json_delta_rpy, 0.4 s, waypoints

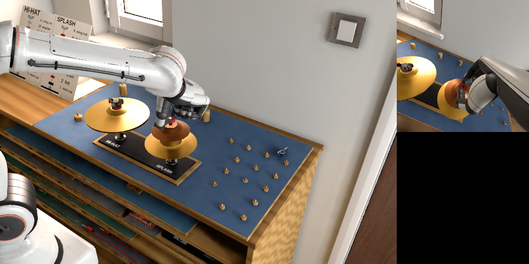R 505 -102 174, 3 29 -96, 100 -1 3, 10, tips 25 43 154, 25 86 157, 9 63 96, -14 59 85, -30 57 77. Base. Camera -180 -644 752, 68 45 -58, 56 -83 2

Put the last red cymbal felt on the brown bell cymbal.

{"arm": {"position": {"x": -0.2, "y": 0.2, "z": -9.6}, "rotation": {"roll": -0.1, "pitch": 0.0, "yaw": 0.0}, "grip": 0.00, "thumb": {"thumb_x": -0.5, "thumb_y": 3.2, "thumb_z": -0.4}, "index": {"index_x": 0.5, "index_y": -3.4, "index_z": -1.2}, "middle": {"middle_x": 0.0, "middle_y": 0.1, "middle_z": 0.3}, "ring": {"ring_x": -0.1, "ring_y": -0.1, "ring_z": -0.6}, "little": {"little_x": 0.2, "little_y": 0.2, "little_z": -0.4}}, "base": {"forward": 0.0, "left": 0.1, "turn_left": 0.0}}
